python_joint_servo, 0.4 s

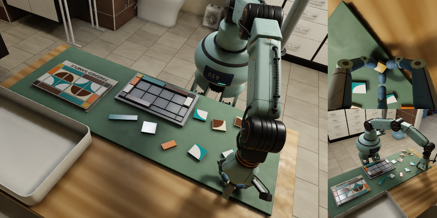R joints -16 58 46 -3 68 85, 638 186 870, 0 0 -100, 37 -93 0, 23, tips 0 -21 132, 16 9 132, -17 10 132. Torso joints 260. Base. Camera 1034 91 1516, -65 -23 -72, -42 90 9
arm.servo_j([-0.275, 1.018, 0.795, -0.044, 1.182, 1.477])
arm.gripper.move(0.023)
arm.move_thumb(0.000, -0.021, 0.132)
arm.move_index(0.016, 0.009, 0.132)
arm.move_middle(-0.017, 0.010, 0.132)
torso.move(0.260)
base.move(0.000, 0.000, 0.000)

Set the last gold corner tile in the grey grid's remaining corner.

arm.servo_j([-0.257, 0.905, 0.937, -0.056, 1.162, 1.498])
arm.gripper.move(0.008)
arm.move_thumb(0.000, -0.016, 0.130)
arm.move_index(0.010, 0.006, 0.128)
arm.move_middle(-0.010, 0.006, 0.128)
